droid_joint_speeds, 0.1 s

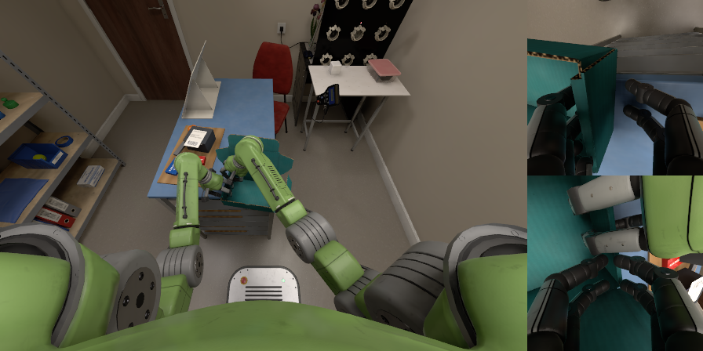R joints -32 -5 69 38 42 -95 -12, 525 147 923, 21 40 -89, 25 86 45, 5, tips 18 -15 146, 18 6 144, -18 13 146, -18 -15 147. L joints 9 -28 72 57 60 -121 -61, 471 177 862, 9 -30 -95, 14 95 -29, 25, tips 19 19 146, 18 -22 146, -18 -23 146, -18 19 145. Torso joints 738. Base. Head 0 57. Camera 103 1 1571, 54 0 -84, 0 -100 0

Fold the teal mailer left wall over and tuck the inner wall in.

[-0.01, -0.01, 0.02, 0.01, 0.00, -0.02, 0.03, 1.00, 0.000, 0.000, 0.000, 0.000, 0.013, 0.002, 0.000, 0.000, 0.000, 0.000, 0.000, 0.000, 0.00, 0.00, 0.00, 0.00, 0.00, 0.00, 0.00, 0.75, 0.000, 0.014, 0.003, 0.000, 0.000, 0.000, 0.000, 0.000, 0.000, 0.000, 0.014, 0.004, 0.000, 0.000, 0.000, 0.00, 0.00, 0.00]
